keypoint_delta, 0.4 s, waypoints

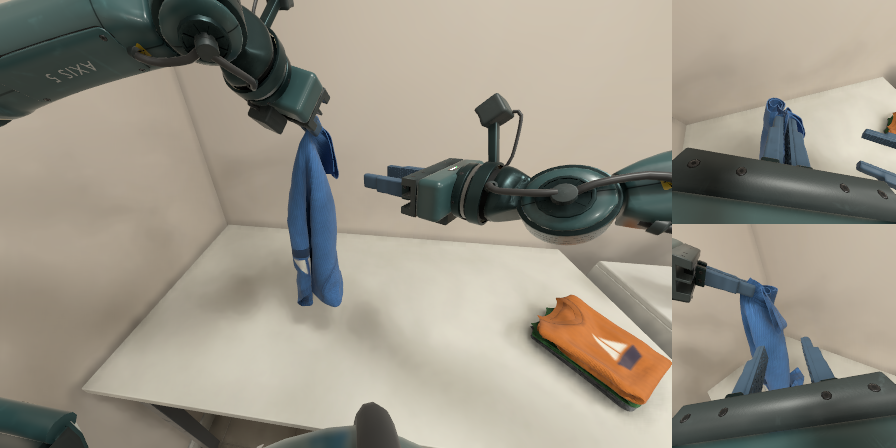R 75 141 332, -63 18 76, 77 0 64, 45. L -41 80 394, 31 57 76, 84 21 -50, 4. Base. Head 8 35. Camera 1440, 0 57 82, 100 0 0

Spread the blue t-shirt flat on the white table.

R486504512503500503497500497 L500500500496498502503500497 B500500500
